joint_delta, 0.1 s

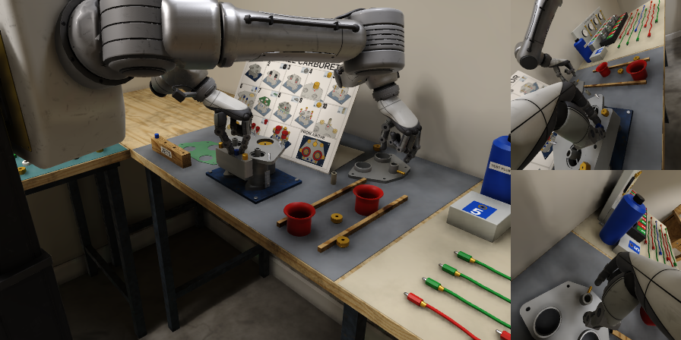R joints 73 49 -89 74 73 -86 144, 741 -380 69, 8 18 -98, -15 -97 -19, 35, tips 13 16 134, 16 86 136, 6 47 80, -11 43 71. L joints 99 28 -121 129 10 -48 111, 426 -105 113, 4 -5 -100, -57 82 -6, 1, tips 17 -38 134, 17 -62 135, 7 -49 68, -11 -47 60. Torso joints 760. Base. Camera -285 -764 537, 68 58 -45, 64 -77 -2

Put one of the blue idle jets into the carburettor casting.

R500500500500500500500501t500500500i500500500m500500499r500500500 L500500500500500500500499t500501500i501500500m500501500r500501500
